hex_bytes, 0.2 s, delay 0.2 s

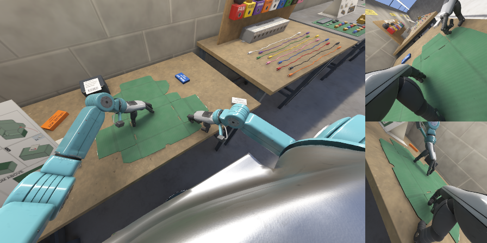R 72 521 323, -14 98 10, -81 -17 55, 29, tips 16 16 107, 16 77 107, 6 44 74. L -202 507 367, 2 100 4, -68 4 -74, 96, tips 15 11 123, 21 -106 124, 4 -102 126. Base. Head -28 56. Camera 522, 0 83 56, 100 0 0

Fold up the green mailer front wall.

8068227D3800800800B188008008008008008008008008008008008008008008001E28008008008008008008007EF805800800800800800
